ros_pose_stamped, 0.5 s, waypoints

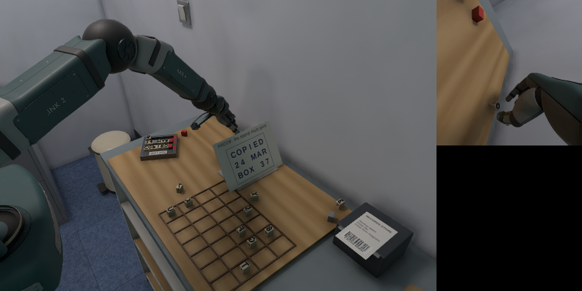R 755 272 60, 47 -31 -83, 48 87 -5, 16, tips 16 25 125, 15 69 126, 6 43 74. Base. Camera 207 -482 655, 43 69 -58, 82 -57 -6
pose: {position: {x: 0.7551, y: 0.2722, z: 0.0601}, orientation: {x: 0.231, y: 0.927, z: -0.098, w: 0.278}}
gripper: {position: 0.0161}
thumb: {thumb_x: 0.0157, thumb_y: 0.0250, thumb_z: 0.1247}
index: {index_x: 0.0154, index_y: 0.0691, index_z: 0.1256}
middle: {middle_x: 0.0064, middle_y: 0.0431, middle_z: 0.0740}
base: {forward: 0.0000, left: 0.0000, turn_left: 0.000}

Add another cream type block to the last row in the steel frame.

pose: {position: {x: 0.7586, y: 0.2722, z: 0.0322}, orientation: {x: 0.232, y: 0.926, z: -0.097, w: 0.282}}
gripper: {position: 0.0164}
thumb: {thumb_x: 0.0155, thumb_y: 0.0251, thumb_z: 0.1247}
index: {index_x: 0.0154, index_y: 0.0689, index_z: 0.1256}
middle: {middle_x: 0.0063, middle_y: 0.0433, middle_z: 0.0733}
